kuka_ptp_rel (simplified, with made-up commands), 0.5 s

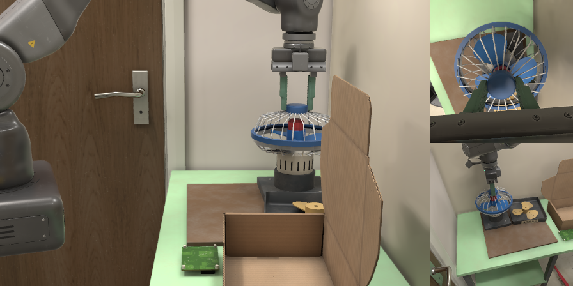R joints -15 52 59 0 69 -54, 686 100 210, 0 -1 -100, 93 -36 0, 44. Torso joints 466. Camera 104 -1015 416, 33 92 -23, 94 -33 0

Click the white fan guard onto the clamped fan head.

PTP_REL {A1 0.09, A2 1.48, A3 0.11, A4 0.11, A5 -1.32, A6 -0.42}
GRIP(34.2)
